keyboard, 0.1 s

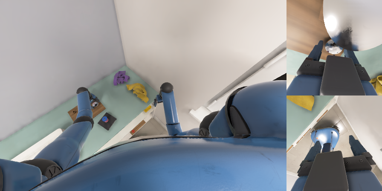R 147 732 343, 0 100 0, 97 0 24, 94. L -462 857 395, 1 100 0, 51 0 86, 72. Base. Camera 889, 0 87 50, 100 0 0

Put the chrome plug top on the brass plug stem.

L> x26
